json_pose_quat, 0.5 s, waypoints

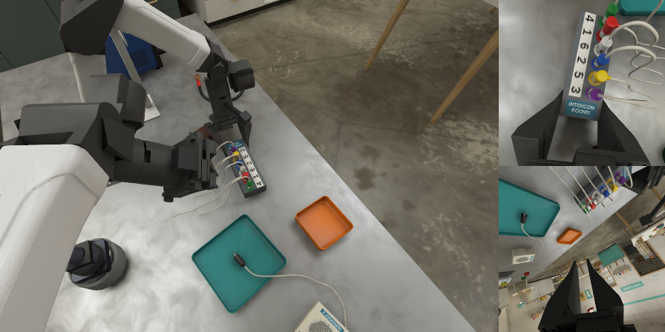R 281 -9 204, 75 -9 -65, 35 89 28, 18. L 384 158 25, -1 -48 -88, -100 0 2, 60. Camera 260 -237 606, 20 49 -85, 92 -39 -1
{"right": {"position": [0.281, -0.009, 0.204], "rotation": [0.414, 0.226, 0.880, 0.052], "gripper": 0.018}, "left": {"position": [0.384, 0.158, 0.025], "rotation": [0.179, 0.687, -0.684, 0.168], "gripper": 0.060}}

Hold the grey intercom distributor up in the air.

{"right": {"position": [0.272, 0.039, 0.202], "rotation": [0.442, 0.124, 0.888, 0.028]}, "left": {"position": [0.395, 0.159, 0.081], "rotation": [0.157, 0.685, -0.689, 0.180], "gripper": 0.050}}
